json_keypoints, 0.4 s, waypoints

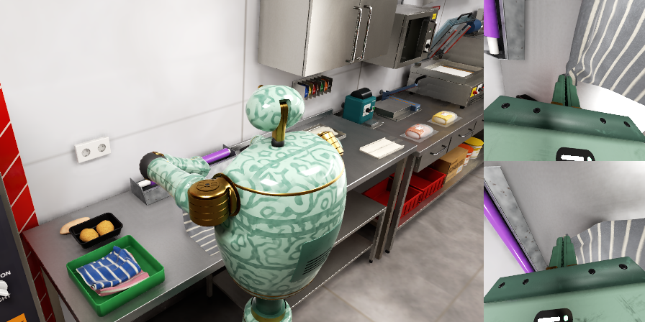R 517 -344 140, 42 1 -91, -91 -1 -42, 1. L 519 -19 144, 42 -1 -91, -91 -1 -42, 2. Base. Camera -669 768 1105, 64 -59 -48, -67 -75 3
{"right": {"points": [466.5, -345.0, 249.0, 526.4, -343.9, 144.5, 506.9, -344.1, 135.5]}, "left": {"points": [469.3, -18.0, 252.7, 509.3, -19.2, 139.1, 529.0, -18.9, 148.1]}, "base": [0.0, 0.0, 0.000]}

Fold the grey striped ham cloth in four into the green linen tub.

{"right": {"points": [449.4, -343.2, 255.0, 506.7, -342.5, 149.1, 488.3, -342.7, 141.1]}, "left": {"points": [452.0, -16.6, 258.6, 490.3, -17.0, 144.5, 508.7, -16.8, 152.4]}}
